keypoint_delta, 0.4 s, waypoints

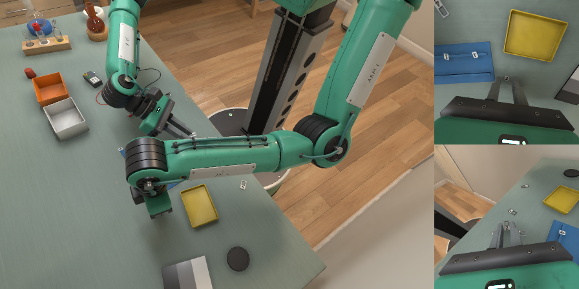R -34 586 430, 80 56 -19, -23 0 -97, 15. L -89 606 228, 0 100 1, 40 1 -92, 26. Camera 631, 8 82 56, 100 -9 0

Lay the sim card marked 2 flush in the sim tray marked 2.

R500500500498500495501500505 L500503500
